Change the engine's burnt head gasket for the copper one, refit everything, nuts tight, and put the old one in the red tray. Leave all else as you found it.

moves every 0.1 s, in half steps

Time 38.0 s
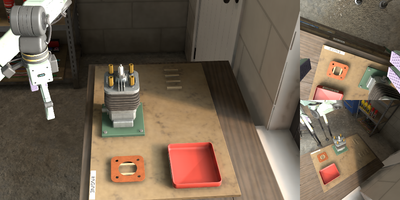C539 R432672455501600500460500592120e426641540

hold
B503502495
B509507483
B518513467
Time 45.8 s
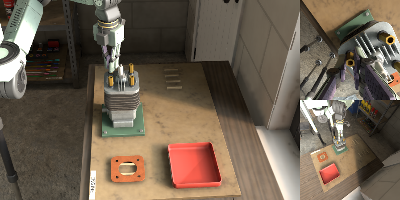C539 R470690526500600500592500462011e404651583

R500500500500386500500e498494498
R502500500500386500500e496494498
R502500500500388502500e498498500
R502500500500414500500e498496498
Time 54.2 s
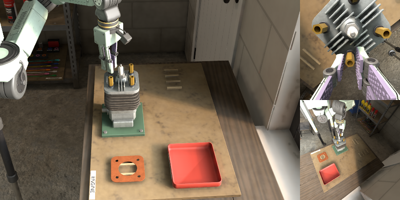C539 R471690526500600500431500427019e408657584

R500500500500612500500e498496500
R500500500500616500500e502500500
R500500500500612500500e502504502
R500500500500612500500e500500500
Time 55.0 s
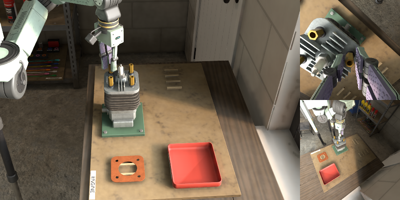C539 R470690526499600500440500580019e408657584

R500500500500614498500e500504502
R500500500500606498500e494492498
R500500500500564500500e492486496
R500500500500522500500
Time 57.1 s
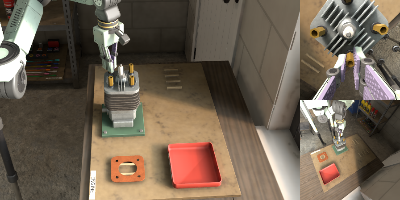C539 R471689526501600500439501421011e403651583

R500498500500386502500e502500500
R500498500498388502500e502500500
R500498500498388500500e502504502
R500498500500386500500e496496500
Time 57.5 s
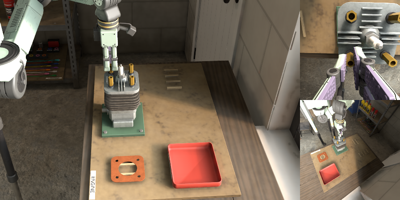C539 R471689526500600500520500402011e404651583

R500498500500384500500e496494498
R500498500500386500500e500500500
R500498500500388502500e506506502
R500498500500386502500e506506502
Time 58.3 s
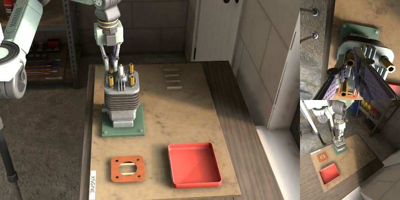C539 R470689526500600500594500534011e403651583

R500498500500432500500
hold
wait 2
R500500502500500500500
R500500502500500500510
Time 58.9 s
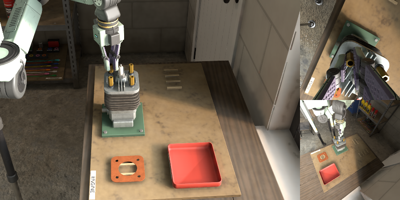C539 R470689526500600500585500552011e403650582

R500500502500504500508
R500500500500514500500
R500500500500552500500e524534512
R500500500500594500500e524532510
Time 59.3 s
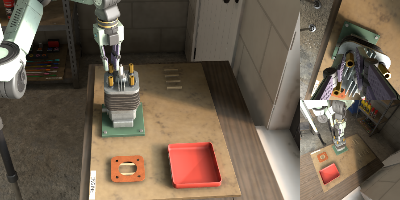C539 R470689526501600500594500535019e405653584

R500500500500610500500e518526506
R500500498500614500500e512516504
R500500500500616500500e506506502
R500500500500616500500e500498500
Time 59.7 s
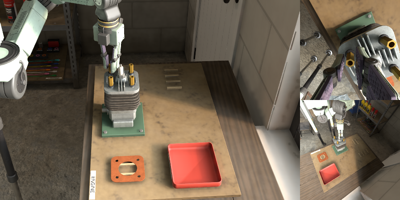C539 R471689526500600500588500453019e407657584

R500500500500614498500e504506500
R500500500500612498500e502506502
R500500500500614500500e498498500
R500500500500612500500e494490498
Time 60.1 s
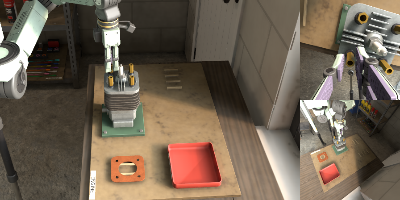C539 R471689526500600500532500405019e408657585

R500500500500614500500e498498500
R500500500500614498500e500502500
R500500500500612498500e502506502
R500500500500614500500e502500500
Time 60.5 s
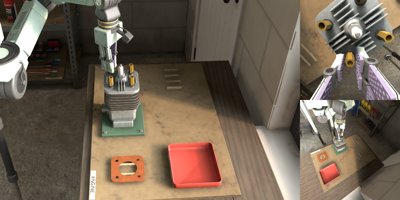C539 R471689526500600500448500415019e408657585

R500500500500614500500e498494498
R500500500500614500500e496494498
R500500500500614500500e502504502
R500500500500616500500e502504502
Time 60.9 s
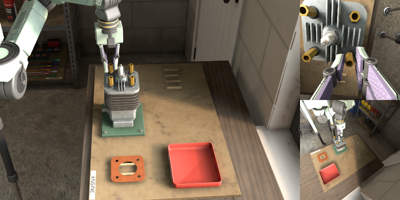C539 R470689526500600500400500494019e408657584

R500500500500616498500e498498500
R500500500500614498500e498500500
R500500500500614500500e500500500
R500500500500612500500e500500500
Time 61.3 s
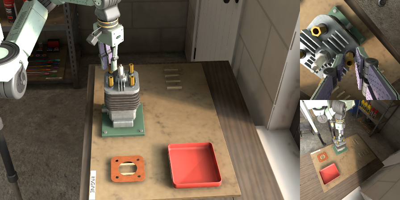C539 R470689526500600500432500573019e408657584

R500500500500614500500e502500500
R500500500500604500500e498496498
R500500500500564500500e494492498
R500500500500524500500
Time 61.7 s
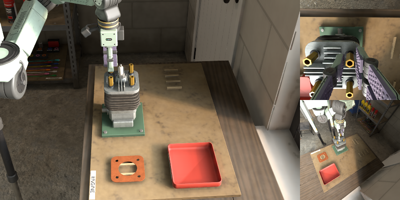C539 R471689526500600500493500600019e407656584

hold
hold
R500500500500494500481
R500500500500484500500
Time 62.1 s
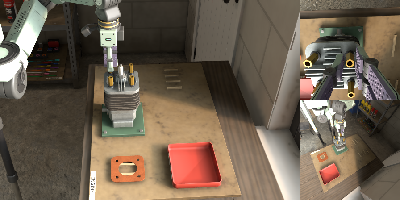C539 R471689526500600500497500600019e407656584

R500498500500446500500
R500498500500406500500e478468490
R500498500500390500500e486480494
R500498502500386500500e494492498
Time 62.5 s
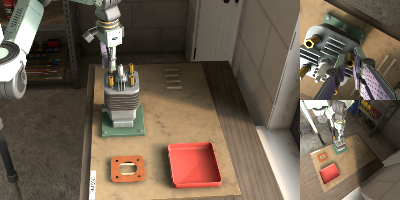C539 R471689526500600500441500581012e404651583

R500498500500386502500e498498500
R500498500500384502500e500500500
R500498500500386500500e500498498
R500498500500388500500e500500500
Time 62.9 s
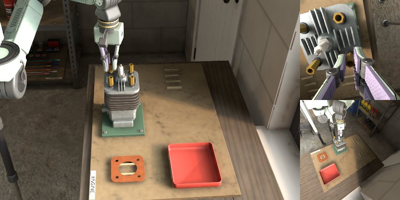C539 R471689526500600500400500506012e403651583

R500498502500388502500e502502500
R500498500500388502500e502500500
R498498500500386502500e500496498
R498498500500388500500e500500500
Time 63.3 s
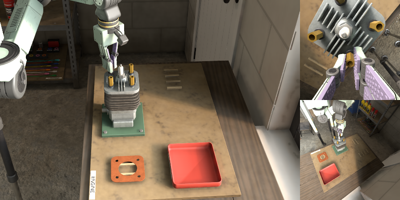C539 R471689526500600500431500428012e403651583

R498498500500388502500e502502500
R500498500500388502500e504502500
R500498500500388502500e498494498
R500498500500388500500e496494498
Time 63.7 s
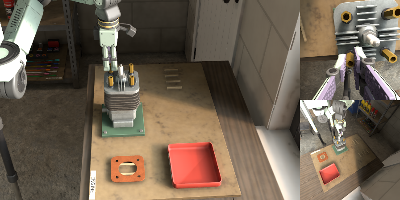C539 R471689526500600500509500400012e403651583

R500498500500386500500e500500500
R500498500500386502500e504506502
R500498500500386502500e506506502
R500498500500384500500e498496498
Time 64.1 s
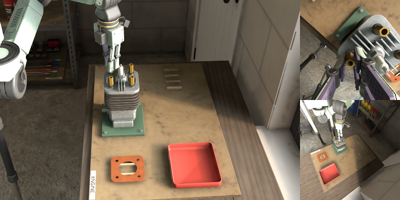C539 R471689526500600500582500443012e404652583

R500498500500386500500e496492498
R500498500500386502500e500496498
R500498500500386502500e502500500
R500498500500394500500e502502500
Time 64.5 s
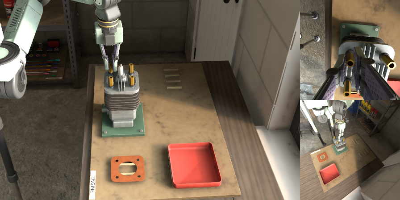C539 R471689526500600500597500526012e403651583

R500498500500436500500
R500498500500476500500
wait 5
R500496500
hold
hold
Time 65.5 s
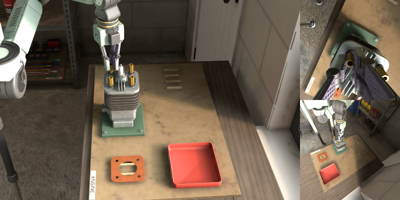C539 R470689526500600500585500552012e403650582

R500496500500504500510
R500496500500514500507
R500496500500552500500
R500500500500594500500e520530510
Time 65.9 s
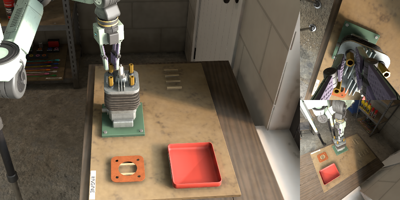C539 R470688526500600500593500536019e405652583

R500502500500612500500e522532508
R500500500500614500500e514520506
R500500500500612500500e502500500
R498502500500612498500e496498500
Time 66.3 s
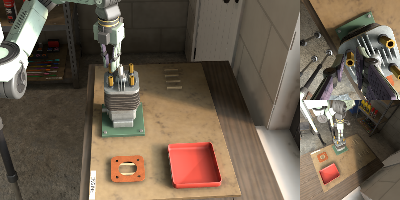C539 R471688526500600500593500462019e408656584

R498502500500612498500e498500500
R500500500500614500500e506506502
R500500500500612500500e506504500
R500500500500614498500e498498498
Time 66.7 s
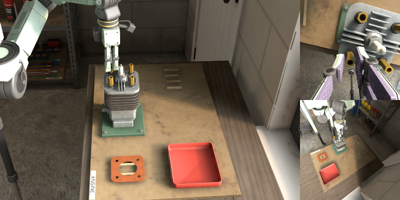C539 R470689526500600500521500402019e408657585

R500500500500612498500e494492498
R500500500500614500500e502500500
R500500500500612500500e504504500
R500500500500612500500e500500500
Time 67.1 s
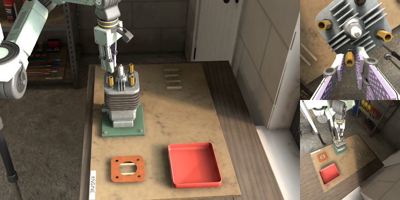C539 R470689526500600500439500421019e408657584

R500498500500614500500e496492498
R500500500500616498500e498498500
R500500500500616498500e498500500
R500500500500614500500e504506502
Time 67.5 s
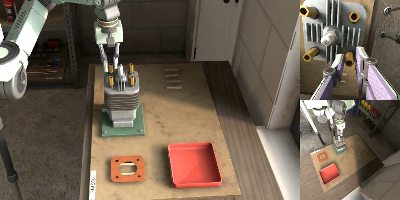C539 R470689526500600500400500495019e407656584

R500500500500614500500e504504500
R500500500500616500500e498498500
R500500500500614500500e494492498
R500500500500614500500e502502500
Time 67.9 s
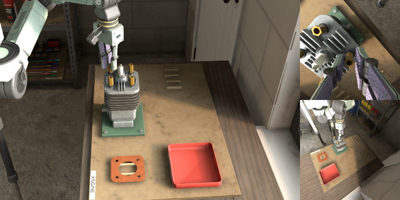C539 R470689526500600500431500572019e407656584

R500500500500616500500e504506502
R502500500500606500500e498496500
R500500500500566500500
R500500500500520500500
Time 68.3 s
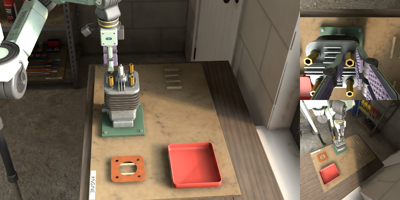C539 R470689526500600500496500600019e408657584

R500500500500504500500
hold
R500500500500498500481
R500500500500496500500
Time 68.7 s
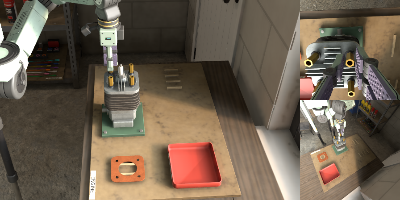C539 R470689526500600500497500600019e408657584

R500500500500486500500e488486498
R500500500500446500500
R500500500500408500500e474466490
R500500502500390500500e486484494
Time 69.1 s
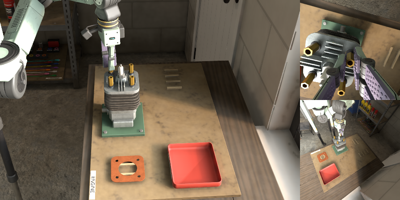C539 R471689526500600500459500591012e404652583

R500498502500388500500e492490496
R500498502500388502500e496494498
R498498502500386502500e502500500
R498498500500386502500e504504502
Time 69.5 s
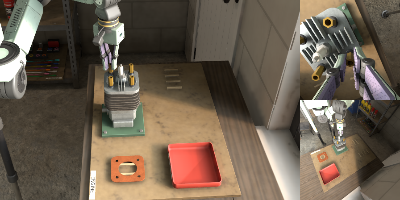C539 R471689526500600500408500540012e404651583

R498498500500386500500e498498500
R498498500500388502500e498496498
R498498502500388502500e502502500
R498498500500386502500e504504502
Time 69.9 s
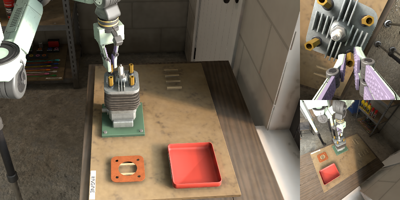C539 R471689526500600500410500456012e403651583

R498498500500388502500e506506502
R498498500500388502500e500498498
R498498500500388502500e498494498
R498498500500388502500e500498500
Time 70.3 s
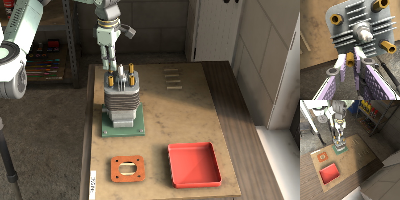C539 R471689526501600500486500401012e403651583

R498498500500388502500e502500500
R498498500500386502500e500500500
R498498500500388502500e502502500
R498498500500388502500e502502500
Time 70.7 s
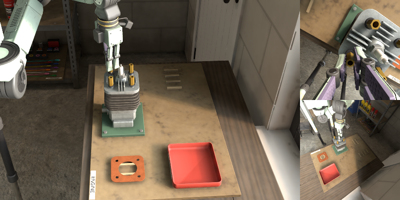C539 R471689526500600500566500425012e404651583

R498498500500390502500e502502500
R498498498500386500500e498496498
R500496500500386500500e500498500
R500498500500388502500e500496500
